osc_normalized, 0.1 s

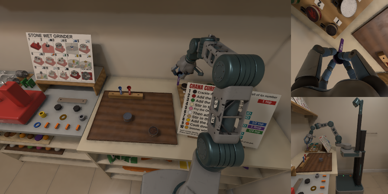R 718 7 1032, 37 12 -92, -5 99 11, 33, tips 0 -25 157, 6 0 156, 0 27 157, -28 0 157. Base. Head 5 48. Camera 19 170 1566, 67 6 -74, 9 -100 0

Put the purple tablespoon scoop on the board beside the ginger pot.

[-0.030, -0.147, 0.006, -0.001, 0.000, 0.014, 0.77, 0.000, -0.011, 0.011, 0.017, 0.000, 0.017, -0.006, 0.018, 0.012, -0.011, 0.000, 0.012, 0.000, 0.000, 0.000, 0.000, 0.000]
